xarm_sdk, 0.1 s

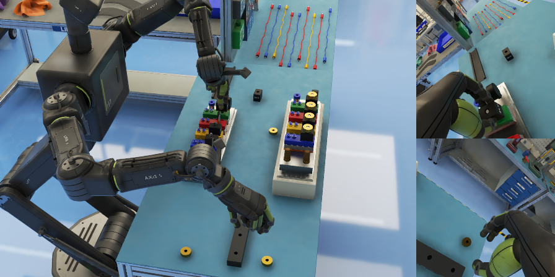R 598 -454 133, 1 0 -100, 100 -1 1, 41, tips 15 19 124, 24 74 125, 6 75 125, -10 40 66, -22 39 59. L 430 86 106, 1 3 -100, 5 -100 -3, 19, tips 15 -25 124, 24 -59 126, 7 -60 125, -10 -43 56, -22 -42 51. Base. Camera 722 -1368 1122, -18 77 -62, 98 21 -3
right.set_servo_cartesian([597.9, -453.5, 132.7, 179.7, -0.2, 89.7])
right.set_gripper_position(362)
right.move_thumb(14.8, 18.6, 123.9)
right.move_index(23.6, 74.3, 125.1)
right.move_middle(5.8, 74.7, 125.1)
right.move_ring(-9.9, 39.7, 66.1)
right.move_little(-21.6, 38.7, 59.2)
left.set_servo_cartesian([429.6, 86.4, 105.6, -178.5, -0.8, 2.7])
left.set_gripper_position(168)
left.move_thumb(14.9, -25.3, 124.5)
left.move_index(23.8, -58.6, 125.8)
left.move_middle(7.0, -59.9, 125.4)
left.move_ring(-10.0, -43.3, 55.6)
left.move_little(-21.8, -41.7, 50.5)
base.move(0.0, 0.0, 0.0)

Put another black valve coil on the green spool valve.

right.set_servo_cartesian([597.8, -453.5, 132.8, 179.6, -0.1, 89.7])
right.set_gripper_position(359)
right.move_thumb(14.9, 18.8, 123.9)
right.move_index(23.6, 73.7, 125.1)
right.move_middle(5.6, 74.4, 125.0)
right.move_ring(-10.0, 39.7, 66.1)
right.move_little(-21.4, 38.6, 59.2)
left.set_servo_cartesian([428.7, 86.3, 100.7, -178.5, -0.9, 2.8])
left.set_gripper_position(35)
left.move_thumb(16.8, -44.0, 119.5)
left.move_index(22.0, -49.2, 122.6)
left.move_middle(6.3, -51.7, 122.1)
left.move_ring(-10.1, -43.6, 55.4)
left.move_little(-21.4, -41.7, 50.5)
